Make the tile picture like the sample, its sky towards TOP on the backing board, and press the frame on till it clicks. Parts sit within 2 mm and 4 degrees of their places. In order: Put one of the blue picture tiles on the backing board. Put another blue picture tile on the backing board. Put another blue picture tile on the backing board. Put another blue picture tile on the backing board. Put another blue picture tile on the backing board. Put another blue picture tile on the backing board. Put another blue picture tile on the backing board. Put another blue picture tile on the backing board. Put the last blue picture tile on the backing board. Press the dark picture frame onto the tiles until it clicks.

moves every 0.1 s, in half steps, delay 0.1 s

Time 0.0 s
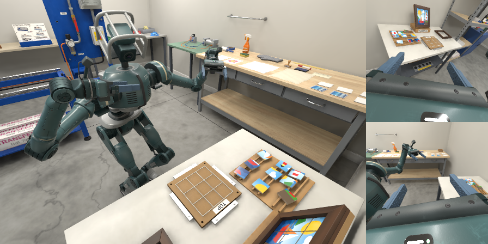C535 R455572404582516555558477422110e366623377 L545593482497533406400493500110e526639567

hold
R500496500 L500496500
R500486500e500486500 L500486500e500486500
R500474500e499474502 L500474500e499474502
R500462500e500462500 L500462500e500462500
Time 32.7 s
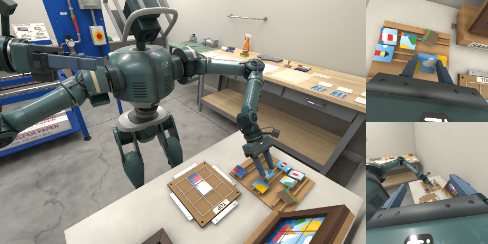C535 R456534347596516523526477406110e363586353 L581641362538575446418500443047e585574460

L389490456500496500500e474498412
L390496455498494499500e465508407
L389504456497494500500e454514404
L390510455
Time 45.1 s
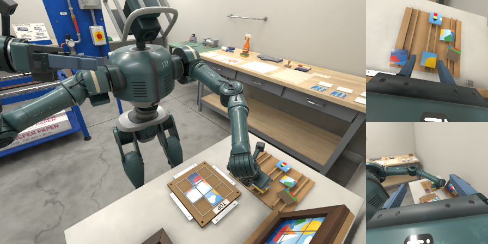C535 R456534347596516523526477406110e363586353 L573640355553575539559500419054e547580406

L519520502500500497500
L504512501
hold
hold
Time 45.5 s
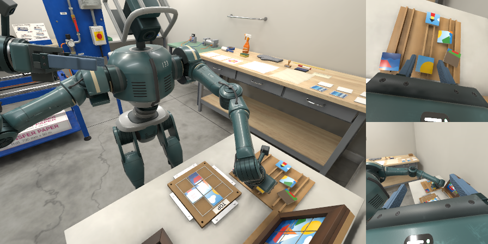C535 R456534347596516523526477406110e363586353 L577644356554574539559500419054e547583406

hold
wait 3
L500510500497500503500
L500518500495500506500
L502520501
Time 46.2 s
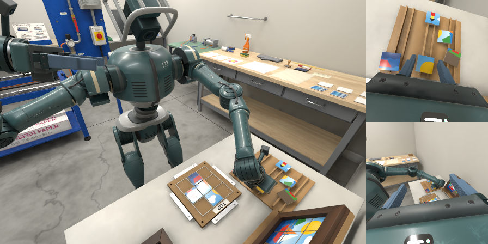C535 R456534347596516523526477406110e363586353 L577645356554575539559500419054e548583407

L502518501
L500516500
L500510500
hold
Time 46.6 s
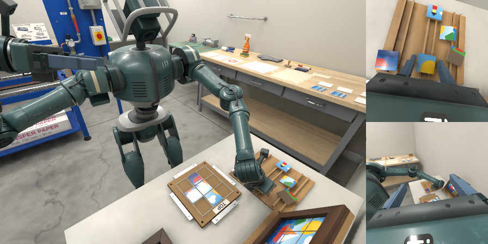C535 R456534347596516523526477406110e363586353 L577649356552577538559500419054e548585407

hold
L498500499500500500491
hold
hold
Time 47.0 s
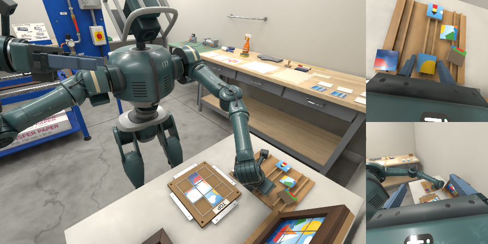C535 R456534347596516523526477406110e363586353 L577649356552577538559499419051e547585407

hold
hold
L500500500500500500497
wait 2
L498490499
L496478499500504500500
L484468497500518500500
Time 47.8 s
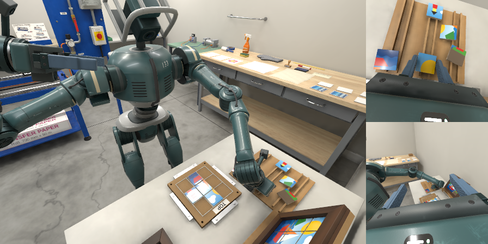C535 R456534347596516523526477406110e363586353 L577648356552577538559500419047e547585407

L471464495500532500500
L459468493500546500500
L454476493501558498500
L452484492501564498500
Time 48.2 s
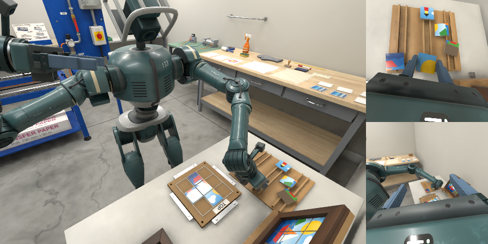C535 R456534347596516523526477406110e363586353 L571641354560576525539499408047e555578411

L449490493501564498500
L449496493501564498500
L448500491500564500500
L451502491500564500500
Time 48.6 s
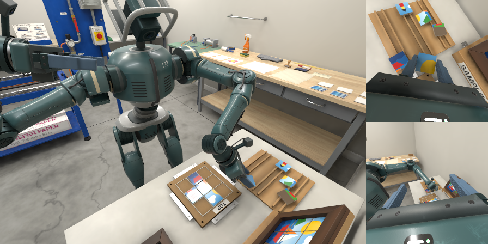C535 R456534347596516523526477406110e363586353 L560639352566575494491500400047e561572416

L449506493500564500500
L448510491500564500500
L449516493500562500500e515492517
L454522493500554500500e513494516
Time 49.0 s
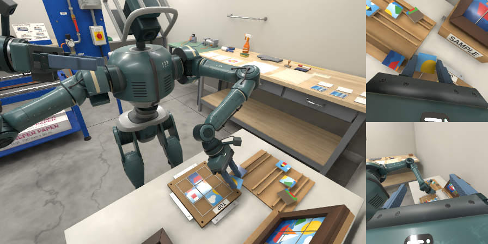C535 R456534347596516523526477406110e363586353 L549640350555575463444500417047e566569421

L463526495500544500500e508504509
L477526497500526500500
L488522498
L496516499
